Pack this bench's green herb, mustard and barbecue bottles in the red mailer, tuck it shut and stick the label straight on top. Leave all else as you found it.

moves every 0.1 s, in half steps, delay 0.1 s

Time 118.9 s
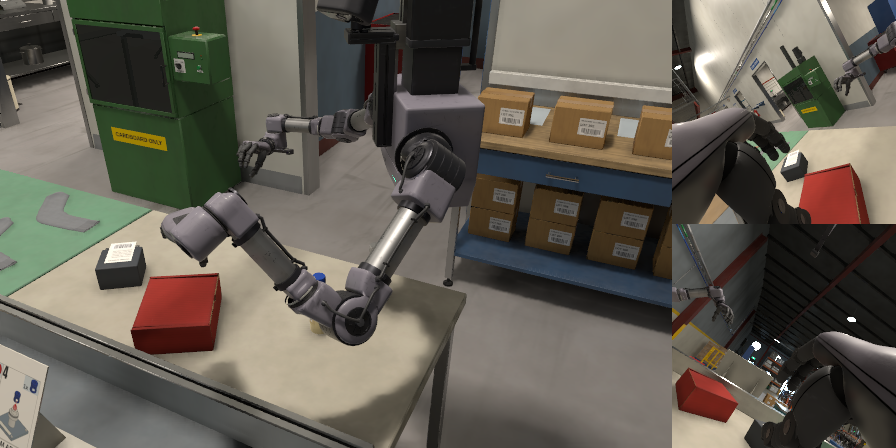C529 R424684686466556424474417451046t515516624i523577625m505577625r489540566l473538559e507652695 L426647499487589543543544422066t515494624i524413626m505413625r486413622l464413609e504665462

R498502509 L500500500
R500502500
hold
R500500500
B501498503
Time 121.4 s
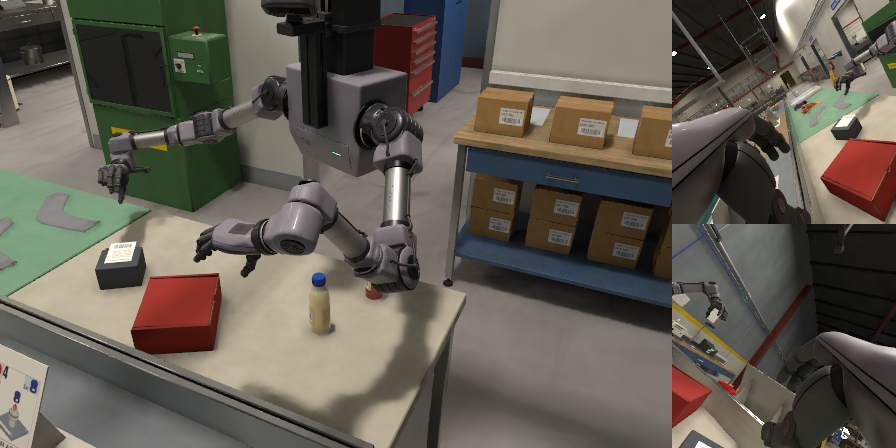C529 R332684636513554417508416446046t515516624i523577625m505577625r489540566l473538559e394651691 L446647485464589527581544462066t515494624i524413626m505413625r486413622l464413609e530665502

hold
hold
hold
R500506500e500506500 L500506500e500506500
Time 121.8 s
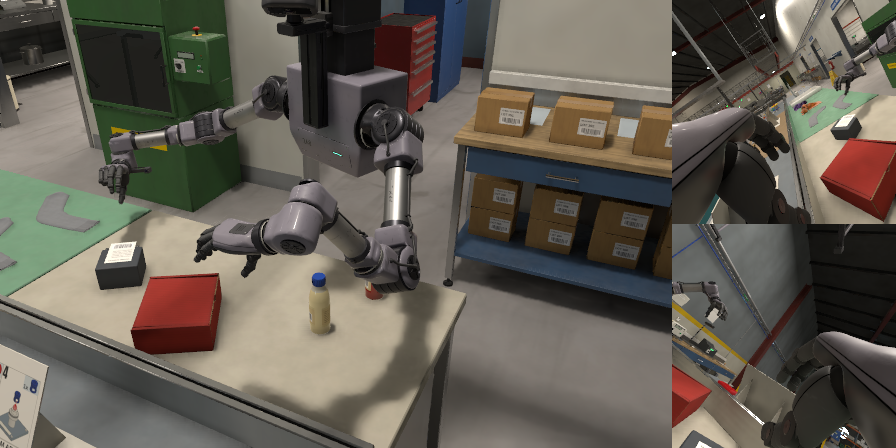C529 R332684636513554417508416446046t515516624i523577625m505577625r489540566l473538559e394651691 L446647485464589527581544462066t515494624i524413626m505413625r486413622l464413609e530665502

R500520500e500522500 L500522500e500522500
R500538500e500538500 L500538500e500538500
R500550500e498546496 L500548500e501546501
R500552500e497546492 L500552500e503546503
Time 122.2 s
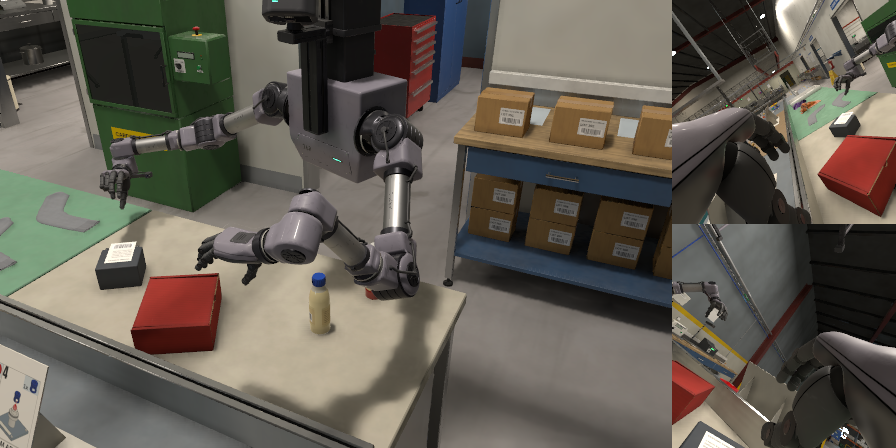C529 R332690636513555417508416446046t515516624i523577625m505577625r489540566l473538559e394655691 L446653485464589527581544462066t515494624i524413626m505413625r486413622l464413609e530669502

R500546500e500542494 L500548500e503544503
R500542500e499540499 L500542500e501540501
R500538500e501540501 L500538500e500540500
R500534500e500538506 L500532500e497538497
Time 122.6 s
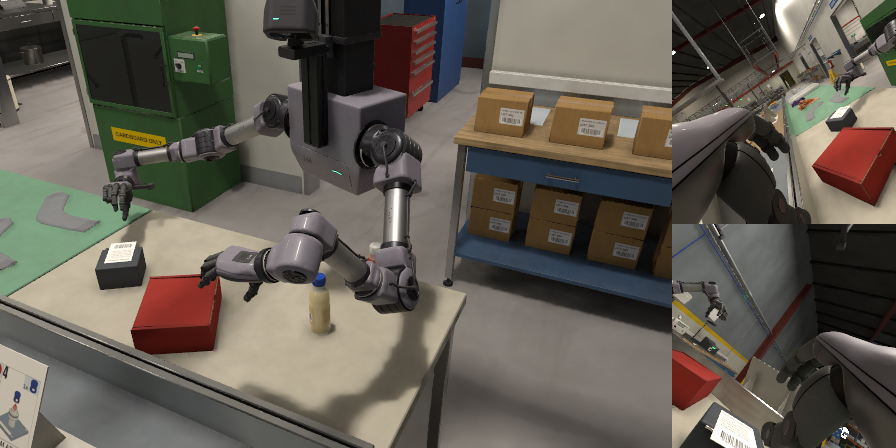C529 R332700636513554417508416446046t515516624i523577625m505577625r489540566l473538559e394665690 L446663485464589527581544462066t515494624i524413626m505413625r486413622l464413609e530679502

R499524501e502532510 L500522500e497530494
R500508500
R500500500
hold
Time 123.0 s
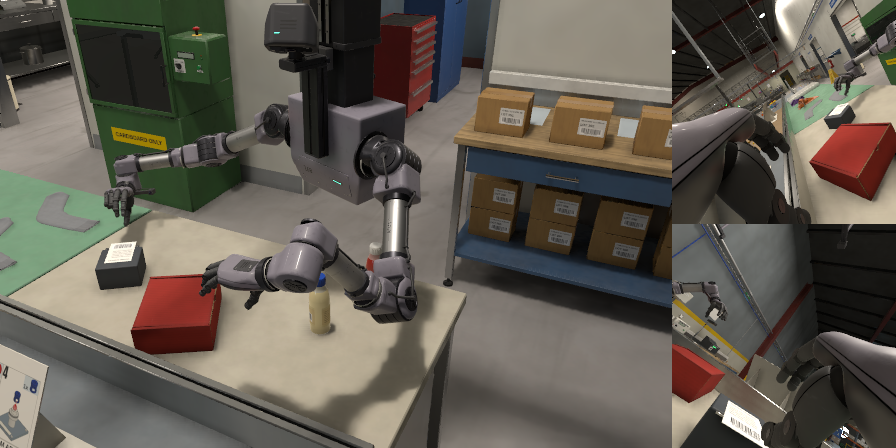C529 R332704636513554417508416446046t515516624i523577625m505577625r489540566l473538559e394671692 L446666485464589527581544462066t515494624i524413626m505413625r486413622l464413609e530685501

hold
hold
R499510499
R500522497
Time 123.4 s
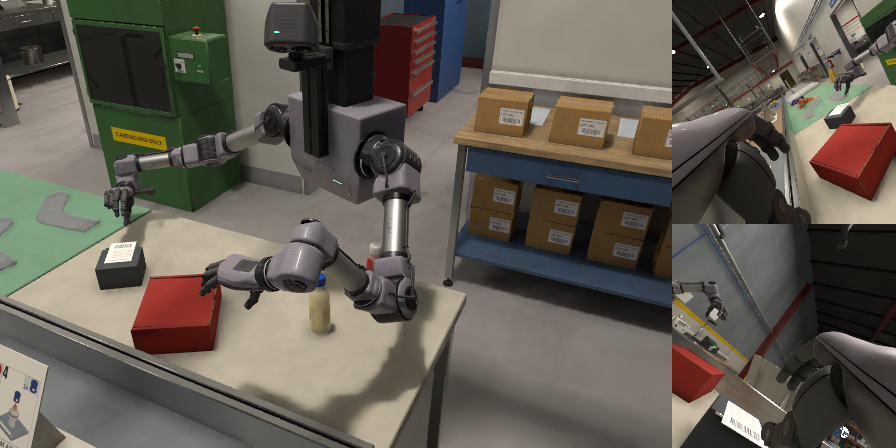C529 R332704636513554417508416446046t515516624i523577625m505577625r489540566l473538559e394671692 L446667485464589527581544462066t515494624i524413626m505413625r486413622l464413609e530685502

R501536496
R500544497
R498538496
R500524494501498501500
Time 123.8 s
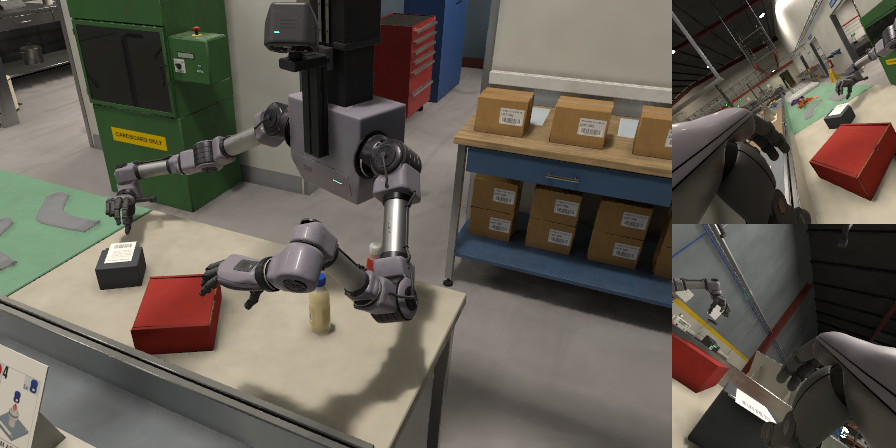C529 R331712636513554417508416446046t515516624i523577625m505577625r489540566l473538559e392673685 L446667485464589527581544462066t515494624i524413626m505413625r486413622l464413609e530685502

hold
R500504500
R500500503500500500500
R500500500
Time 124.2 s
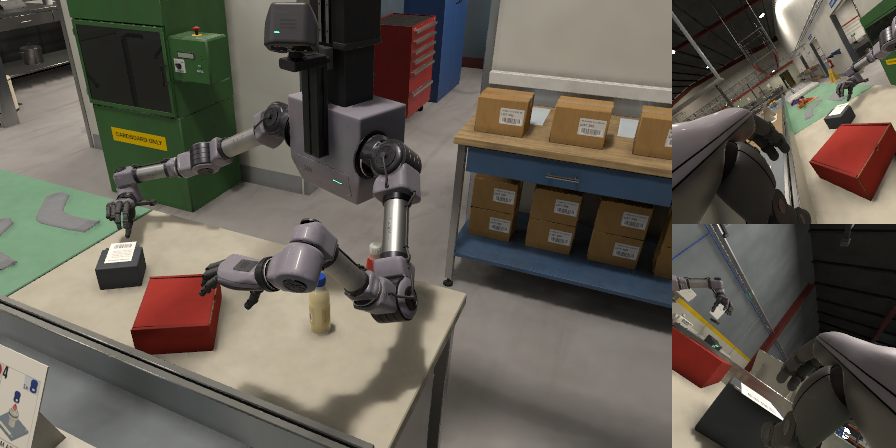C529 R331714635513555417509416446046t515516624i523577625m505577625r489540566l473538559e390673681 L446667485464589527581544462066t515494624i524413626m505413625r486413622l464413609e530685502

R501502499t500502500i500498500m500498500
R504506490t500505500i500495500m500495500
R505510480m500495500
R507514466t500504500i500495500m500495500
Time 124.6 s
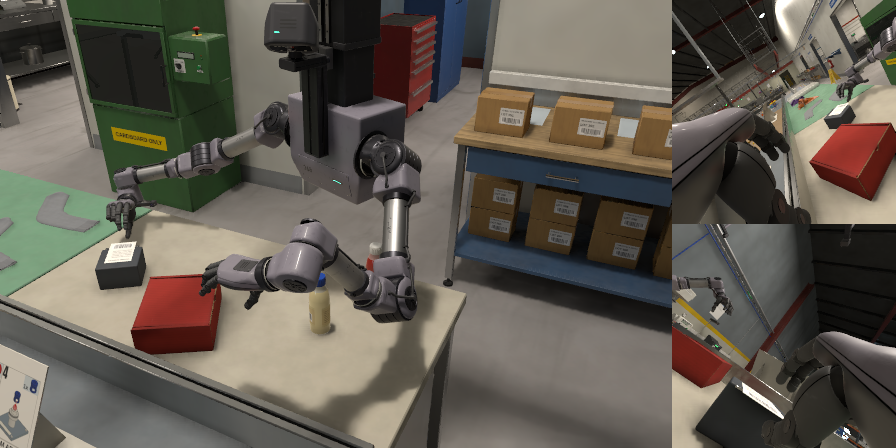C529 R332715634513555417509416446040t515519624i523574625m505574625r489540566l473538559e391674681 L446667485464589527581544462066t515494624i524413626m505413625r486413622l464413609e530685502

R508516459t500504500i500495500m500495500
R508514459i499495500m500495500
R505508467t499503500i499495500m500495500
R504502474t499504500i499495500m500495500
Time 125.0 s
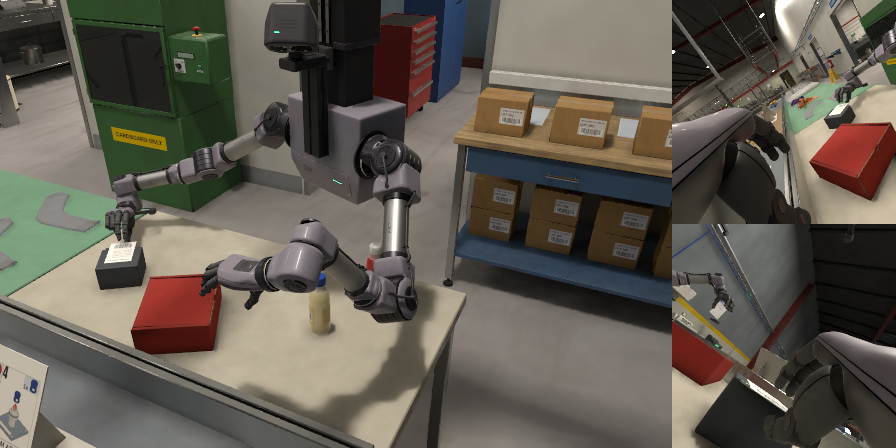C529 R333718625514554417509416446030t516523624i522568625m505568625r489540566l473538559e393678680 L446667485464589527581544462066t515494624i524413626m505413625r486413622l464413609e530685502

R503500481i499494500m500495500
R502500489t500504500i499494500m500495500
Rt500504500i499494500m500495500
Rt500504500i499494500m500495500
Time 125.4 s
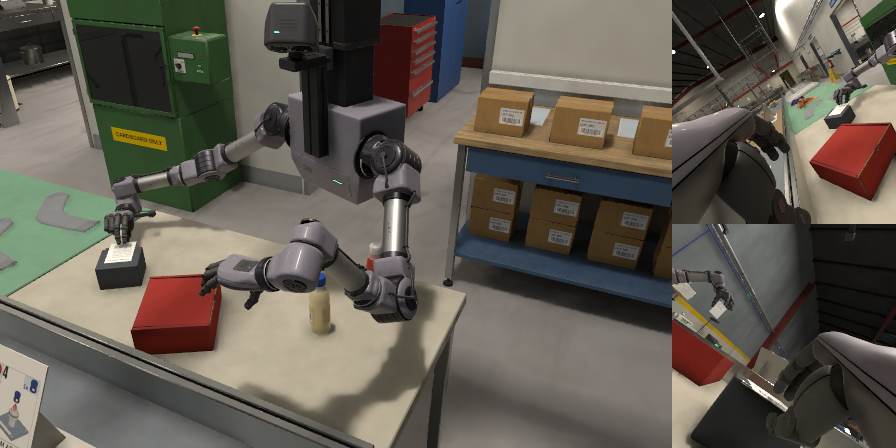C529 R334718622513554417509416446020t515527624i522561626m505562625r489540566l473538559e394680680 L446667485464589527581544462066t515494624i524413626m505413625r486413622l464413609e530685502

Rt500504500i499494500m500495500
Rt500504500i499494500m500495500
Rt500505500i499494500m500494500
Rt500505500m500494499
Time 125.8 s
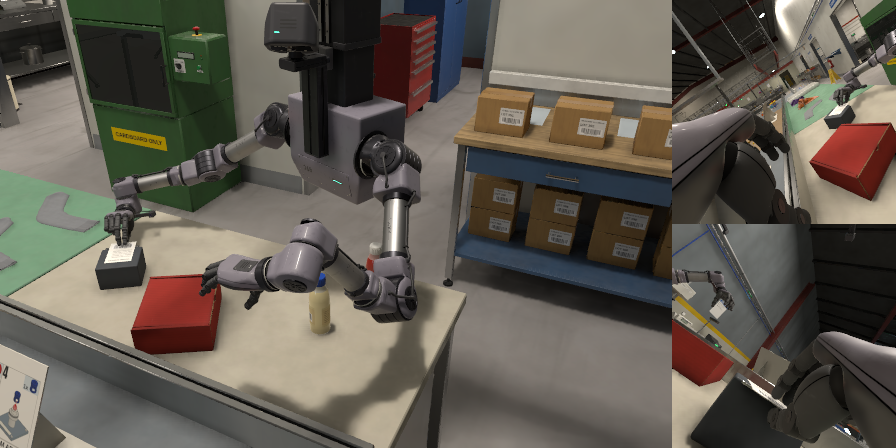C529 R334718622513554417509416446009t515532624i521554626m505556626r489540566l473538559e394680681 L446667485464589527581544462066t515494624i524413626m505413625r486413622l464413609e530685502

Rt500505500i500497499m500495500
Rt500503500
Rt501512496i499490497m500495497r500501499l500500499
R500502500t503525490i499485494m500489493r500500497l500500497
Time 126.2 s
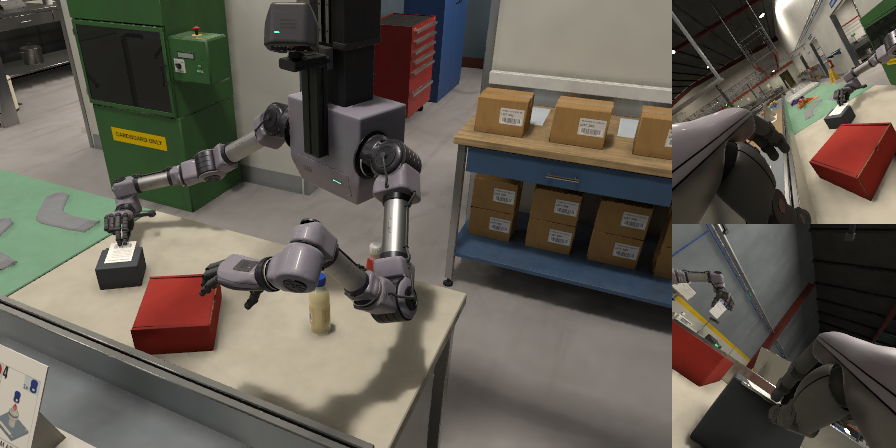C529 R334718622513554417509416446003t515535625i521552626m505552626r489540566l473538559e394680681 L446667485464589527581544462066t515494624i524413626m505413625r486413622l464413609e530685502

Rt505533483i498480491m500483489
Rt504529485r500500497
Ri498480490m500483489r500500497l500500498
Rt504527486i498479490r500500497l500500498
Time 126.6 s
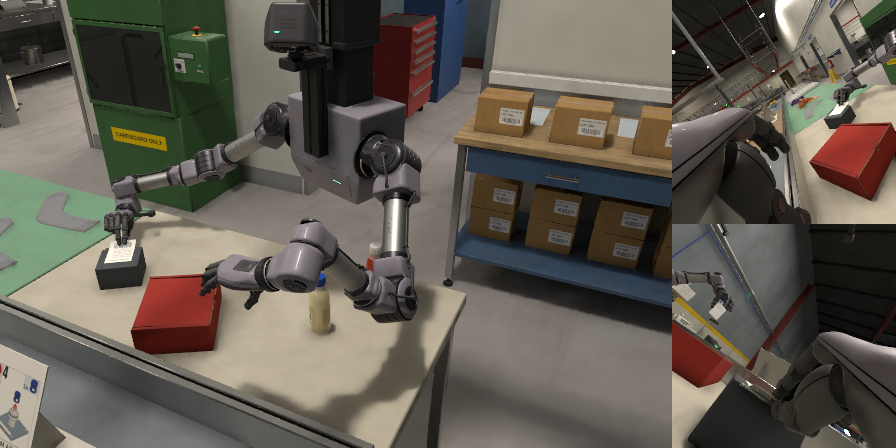C529 R334717622513554417509416447000t515540623i521551626m505552625r489540563l473538557e394679680 L446667485464589527581544462066t515494624i524413626m505413625r486413622l464413609e530685502

Rt504526487r500500497l500500498
Rr500501497l500500498
hold
Rr500501498l500501498
R501502499
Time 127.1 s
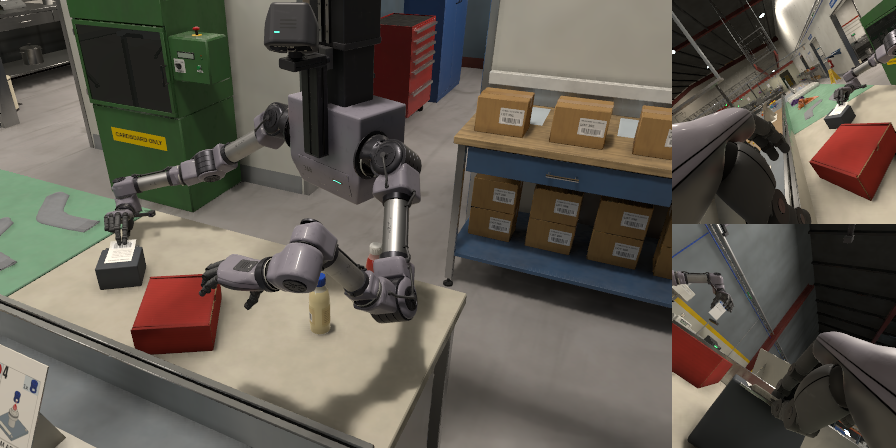C529 R334717622514554417509416447000t515540623i521551626m505552625r488541558l473538554e394679680 L446667485464589527581544462066t515494624i524413626m505413625r486413622l464413609e530685502

R501496499r500501498l500501498
R501486496
R501476493
R502468491r500501499l500501499
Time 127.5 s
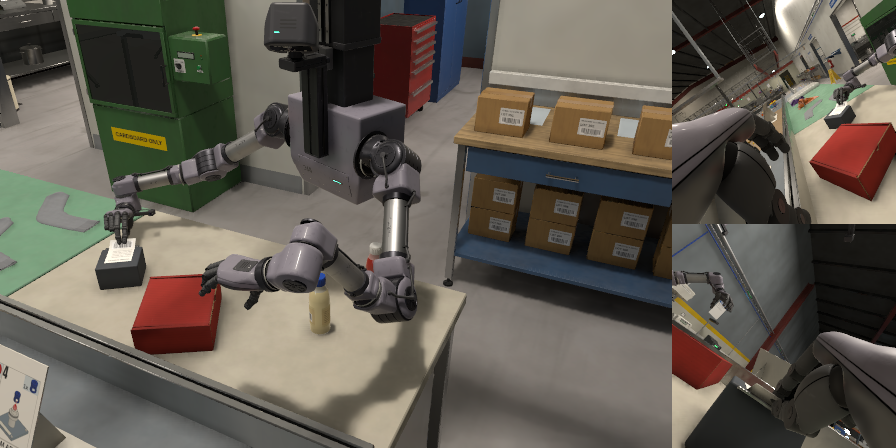C529 R334716621514554417509416447000t515540623i521550625m505550624r488542556l473539552e395679682 L446667485464589527581544462066t515494624i524413626m505413625r486413622l464413609e530685502

R501462490
R502460486
R503454484
R503452484
